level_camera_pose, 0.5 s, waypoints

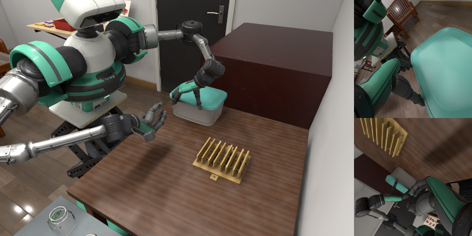R -57 434 663, 48 -24 85, 14 97 20, 24, tips 15 27 124, 23 66 125, 6 67 125, -10 40 66, -21 39 60. L 47 520 840, -2 100 1, 88 2 -47, 96, tips 15 10 124, 21 -104 125, 4 -104 125, -12 -105 122, -28 -101 104. Base. Camera 1427, 0 58 81, 100 0 0
R486609416548476585514597520024t500500500i500500500m500500500r500500500l500500500 L512630460498600501588502453096t500500500i500500500m500500500r500500500l500500500 B500500500

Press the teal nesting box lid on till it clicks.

R486608416548476585514597519024i500499500m500499500r500499499l500500499 L512625461498600501588502453096i500501500l500498499
